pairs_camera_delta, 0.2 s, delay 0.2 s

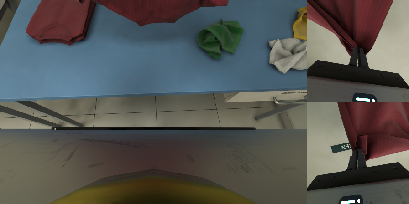R 175 -465 0, -31 -71 64, -94 30 -12, 4. L -191 -504 -60, 26 -77 58, -96 -15 23, 5. Base. Head 0 69. Camera 1334, 0 -36 -93

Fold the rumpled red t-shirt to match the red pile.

R: position x=+2 y=+1 z=+0 rotation rx=+0.1 ry=-0.1 rz=+0.1 grip=-4 | L: position x=+1 y=+0 z=-1 rotation rx=+0.1 ry=-0.1 rz=+0.0 grip=-2 | base forward=+0 left=+0 turn_left=-7.5
